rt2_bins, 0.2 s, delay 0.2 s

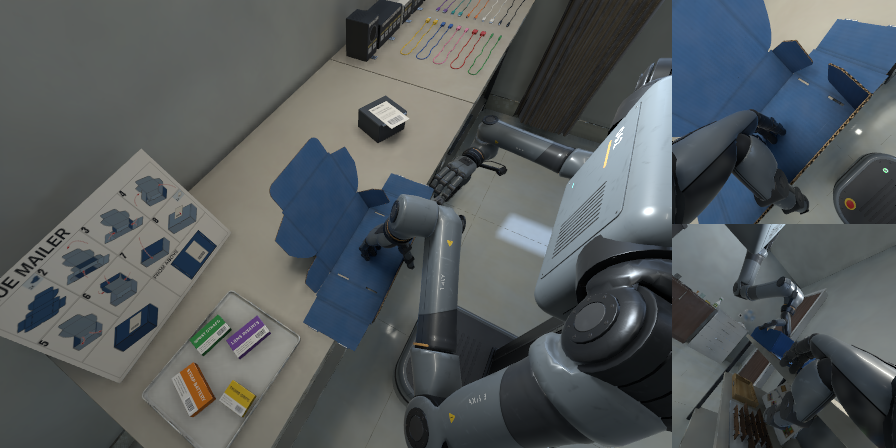R 332 -255 778, 20 71 -67, 19 65 74, 63, tips 17 7 124, 27 86 125, 6 86 125, -15 79 121. L 369 37 838, -36 7 -93, -92 15 37, 90, tips 17 5 123, 29 -103 124, 6 -100 125, -18 -103 121. Base. Camera 269 419 1565, 31 -45 -84, -85 -52 -4

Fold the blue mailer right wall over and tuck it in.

0 138 130 135 125 132 163 88 128 128 128 128 128 128 128 128 128 128 130 128 128 129 128 128 128 128 20 128 128 128 128 129 128 128 127 128 128 128 128 128 128 128
